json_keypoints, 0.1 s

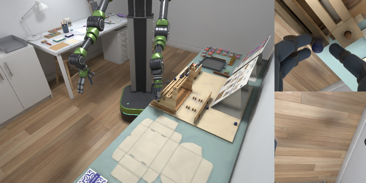R 692 -326 137, 19 -3 -98, 96 -22 19, 126, tips 0 -75 146, 12 74 147, -12 74 147. L 717 183 95, -6 0 -100, 97 25 -6, 26, tips 0 22 145, 12 -21 146, -12 -21 146. Base. Camera 1711 167 914, -78 -10 -61, -10 99 -3
{"right": {"points": [669.5, -322.3, 254.4, 622.0, -310.1, 122.8, 761.7, -342.5, 150.4], "thumb": [0.0, -74.9, 145.6], "index": [11.5, 73.6, 146.7], "middle": [-11.5, 73.6, 146.7]}, "left": {"points": [724.2, 184.0, 214.3, 739.2, 189.2, 93.2, 695.2, 177.7, 95.8], "thumb": [0.0, 21.7, 145.3], "index": [11.5, -21.0, 146.4], "middle": [-11.5, -20.9, 146.5]}, "base": [0.0, 0.0, 0.000]}

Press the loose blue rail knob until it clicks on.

{"right": {"points": [669.4, -322.2, 254.4, 622.0, -310.1, 122.7, 761.8, -342.5, 150.5]}, "left": {"points": [719.7, 182.5, 227.2, 734.7, 187.7, 106.1, 690.6, 176.1, 108.7], "thumb": [0.0, 22.4, 145.7], "index": [11.5, -21.1, 146.5], "middle": [-11.5, -21.1, 146.5]}}
